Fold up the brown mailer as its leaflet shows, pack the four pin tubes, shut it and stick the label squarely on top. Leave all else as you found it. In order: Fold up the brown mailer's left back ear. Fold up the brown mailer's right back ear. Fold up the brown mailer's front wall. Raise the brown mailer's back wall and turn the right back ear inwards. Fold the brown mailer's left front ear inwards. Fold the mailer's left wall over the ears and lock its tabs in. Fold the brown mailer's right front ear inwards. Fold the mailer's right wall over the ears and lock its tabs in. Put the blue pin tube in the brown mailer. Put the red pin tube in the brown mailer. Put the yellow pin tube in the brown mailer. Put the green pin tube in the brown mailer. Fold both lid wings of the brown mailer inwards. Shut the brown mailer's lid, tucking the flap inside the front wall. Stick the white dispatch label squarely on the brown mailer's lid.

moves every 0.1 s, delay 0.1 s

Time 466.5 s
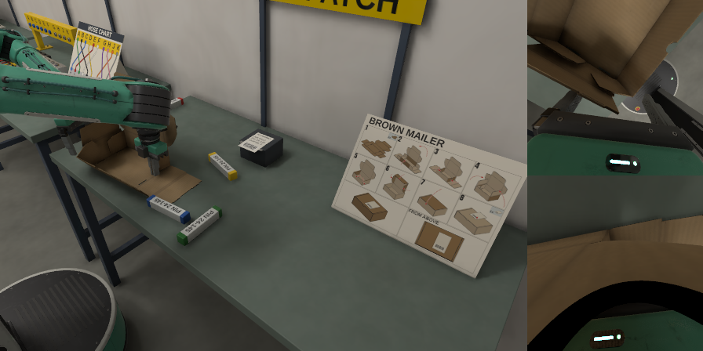C536 R406691509496600494582500443003e437590437 L344670527508600497477499403108e272601590

L499507497512502496500
L500509499517501495492
L502508502517501495500
L504505504513500496473
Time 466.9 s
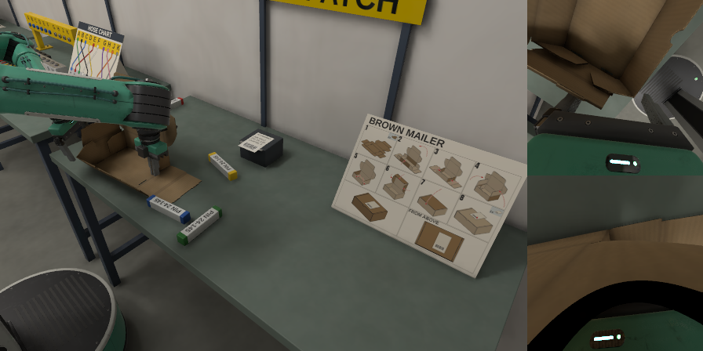C536 R406691509496600494582500443003e437590437 L343672526514598517473520406100e277603588

L505503508510500497500
L504503510509500498486
L506500512512500499500
L507499509514500500503e523498492
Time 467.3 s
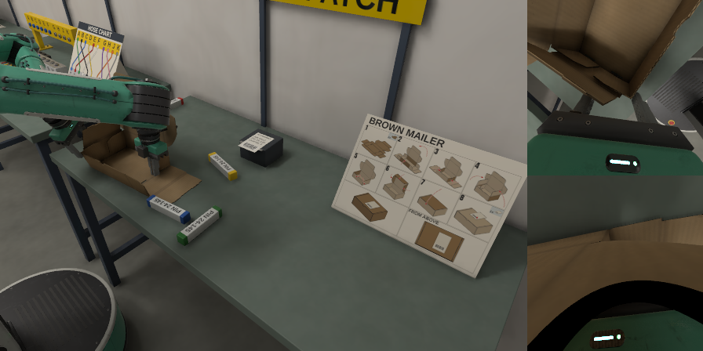C536 R406691509496600494582500443003e437590437 L345673529518593533474537411066e282604586

L510497503514499501500e529499488
L512496497511499502496
L514498492503500504500
L516501489496502506491
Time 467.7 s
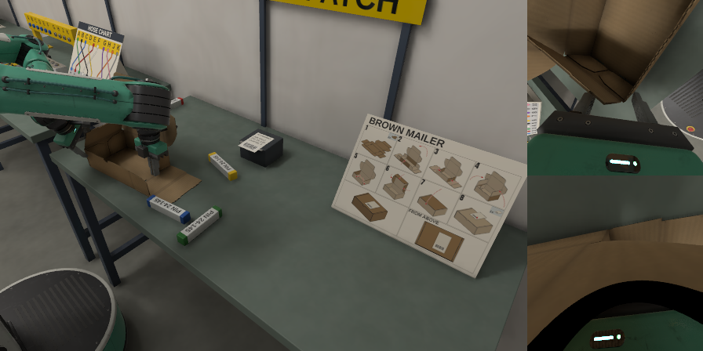C536 R406691509496600494582500443003e437590437 L348672530515586548473551418066e293605581

L517504488488505508500
L515505489483506510500
L509503494488504507500
hold
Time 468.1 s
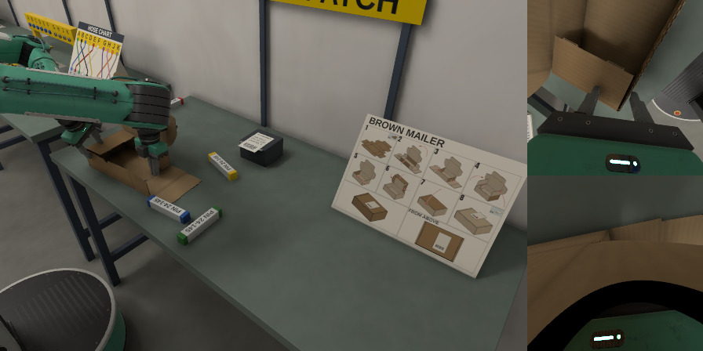C536 R406691509496600494582500443003e437590437 L354673525506594533462532413057e296604580

hold
hold
hold
hold
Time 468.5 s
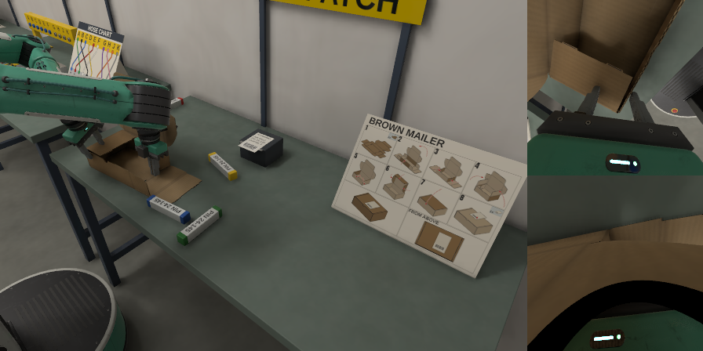C536 R406691509496600494582500443003e437590437 L355673525506595531461531413057e296604580

R499510497499500501490 L503505497489504507493
L504508495479509515500
L502511494475510518500
L499512495476509519504
